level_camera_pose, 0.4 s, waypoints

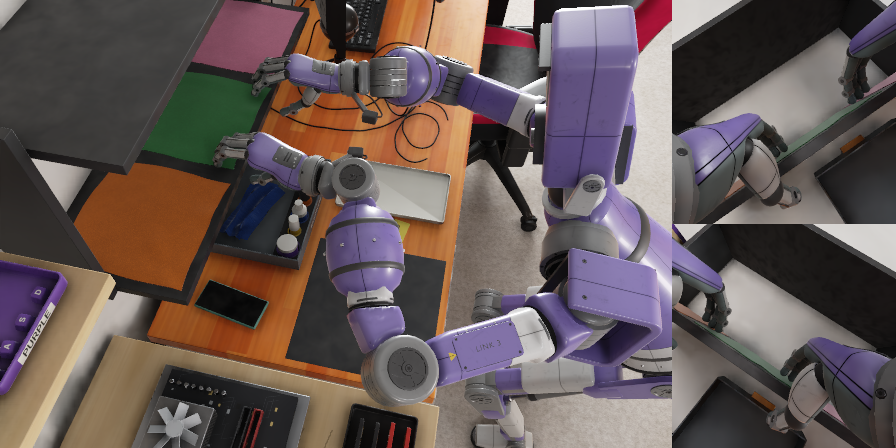R -128 770 825, -74 67 5, -67 -74 5, 55, tips 15 12 124, 21 82 125, 4 82 125, -13 82 122. L -171 772 666, -70 67 25, 63 74 -23, 55, tips 15 -12 124, 21 -82 125, 4 -82 125, -13 -82 121. Base. Camera 1128, -1 82 57, 100 1 0
R468693456426567505433426505055t500500500i500500500m500500500r500500500 L457693417430567525563574477055t500500500i500500500m500500500r500500500 B500500500

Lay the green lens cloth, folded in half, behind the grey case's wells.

R467694456426567505433426505055 L457694417430567526563574477056
